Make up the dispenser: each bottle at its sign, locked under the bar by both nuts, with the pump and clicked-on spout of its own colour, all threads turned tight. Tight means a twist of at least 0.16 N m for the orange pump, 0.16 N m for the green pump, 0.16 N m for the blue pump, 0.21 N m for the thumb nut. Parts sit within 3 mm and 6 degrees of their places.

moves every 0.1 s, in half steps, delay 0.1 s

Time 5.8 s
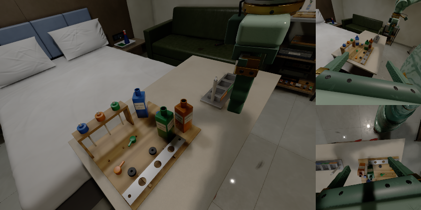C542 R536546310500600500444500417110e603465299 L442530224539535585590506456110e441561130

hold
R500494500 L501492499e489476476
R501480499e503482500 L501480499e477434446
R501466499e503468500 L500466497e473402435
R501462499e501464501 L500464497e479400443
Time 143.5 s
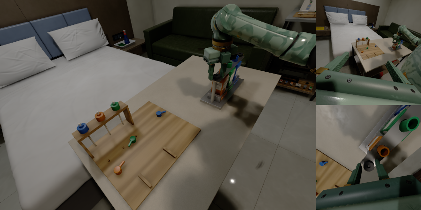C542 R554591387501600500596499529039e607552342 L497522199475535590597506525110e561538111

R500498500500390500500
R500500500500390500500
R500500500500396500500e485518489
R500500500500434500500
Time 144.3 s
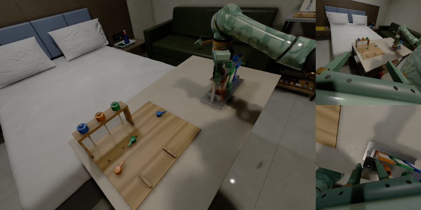C542 R554591387500600500517500599039e605555340 L497522199475535590597506525110e561538111

hold
hold
hold
R500500500500508500500
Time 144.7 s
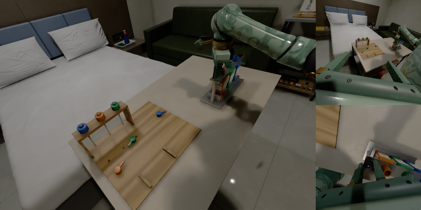C542 R554591387500600500518500598028e605555340 L497522199475535590597506525110e561538111

R500500500500546500500
R500500500500588500500e510486507
R500500500500610500500
R500500500500614500500e513484509
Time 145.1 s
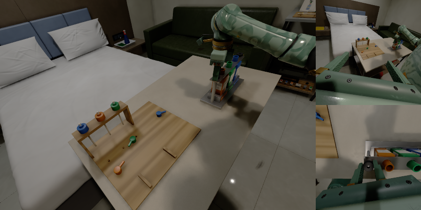C542 R554591387501600500557500582028e606554341 L497522199475535590597506525110e561538111

R500500500500616500500
R499500499500616500500e512484508
R499500499500616500500
R499500499500616500500e512484508
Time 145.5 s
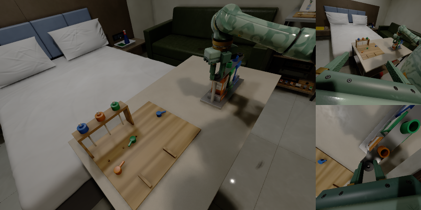C542 R554591387501600500599499513028e609550343 L497522199475535590597506525110e561538111

R499500499500616500500
R497500497500614500500e510486507
R497500497500614500500
R497500497500616500500e509484508
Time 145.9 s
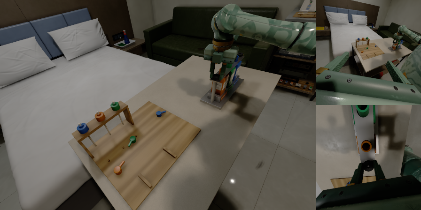C542 R554591387501600500569499428028e612545346 L497522199475535590597506525110e561538111

R497502497500616500500
R496502499500616500500e507484507
R496502499501616501500
R496502499501616501500e506486505
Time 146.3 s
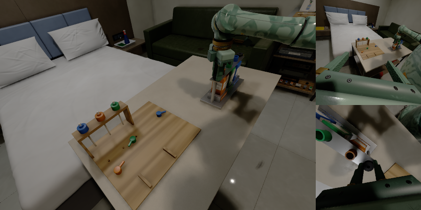C542 R554591387501600500492500400028e614541347 L497522199475535590597506525110e561538111

R496502499501614501500
R496502499501614501500e505488507
R496502502500616500500e502494504
R496502502500616500500e496510496
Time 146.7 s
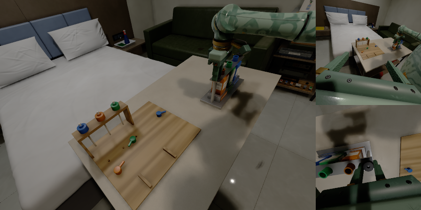C542 R554591387501600500428500431028e615538349 L497522199475535590597506525110e561538111

R496502502501616501500e497506497
R496502502501616501500e500496503
R496502502501616501500e499504499
R497502500500612500500e496510496
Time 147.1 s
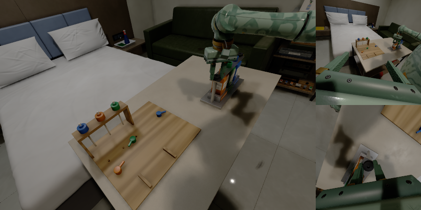C542 R554591387501600500402501518028e615538349 L497522199475535590597506525110e561538111

R499502501500592500500
R499502501500566500511e500500500
R499502501500536500500
R499500501501504499500
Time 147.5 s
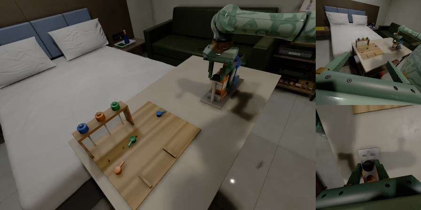C542 R553591387500600499423501564039e614539349 L497522199475535590597506525110e561538111

R500498500501456499500
R501498499500414500500e497514492
R500498500500394500500
R500500500500390500500e493520490
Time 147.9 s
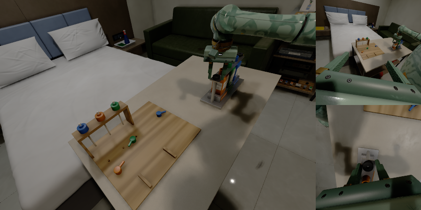C542 R554591387501600500404501528039e614540348 L497522199475535590597506525110e561538111

R501500501500388500500
R500500500500388500500e493520490
R501500501500390500500
R500500500499390499500e490518491
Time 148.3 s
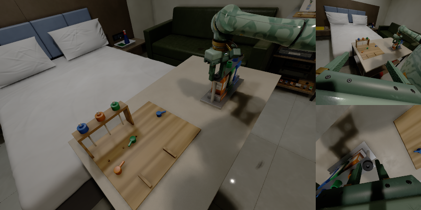C542 R553591387500600500413500450039e613544346 L497522199475535590597506525110e561538111

R500498500500388497500
R500498500500388500500e490518491
R501500501500390500500
R500500500500390500500e490520491
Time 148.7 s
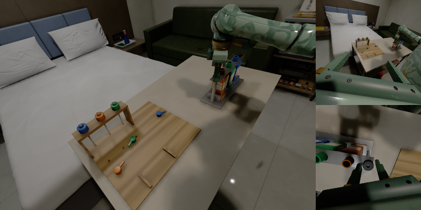C542 R554591387500600500476500403039e611547345 L497522199475535590597506525110e561538111

R501500499501390499500
R501500499500390500500e488518489
R500498500500388500500
R500500500500388500500e484518491
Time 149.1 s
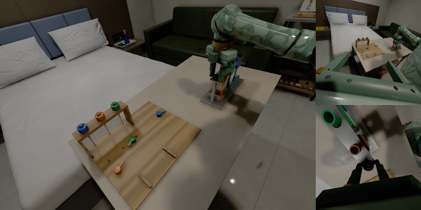C542 R554591387500600500561500421039e608551342 L497522199475535590597506525110e561538111

R500500500501390499500
R500500500501390499500e496504499
R500498500500390500500
R501500501499388499500
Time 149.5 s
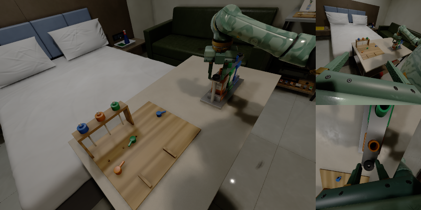C542 R553591387501600500598499479039e607553341 L497522199475535590597506525110e561538111

R500500500500388500500e503496503
R500500500500390500500
R501500499500390500500
R500500500500390500500e500500500
